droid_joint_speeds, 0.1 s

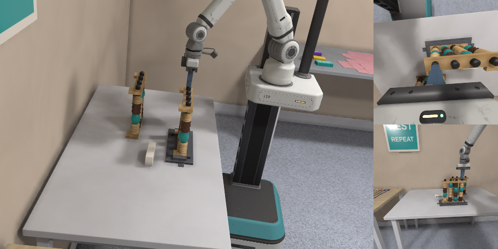R joints 58 26 115 0 39 26, 311 -399 269, 1 -1 -100, 100 10 1, 0. Torso joints 603. Base. Camera 1951 -324 916, -89 -3 -46, -10 99 12

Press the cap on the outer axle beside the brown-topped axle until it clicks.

[0.00, -0.07, 0.00, 0.00, 0.07, 0.00, 1.00, -0.002, 0.000, 0.000, 0.00]
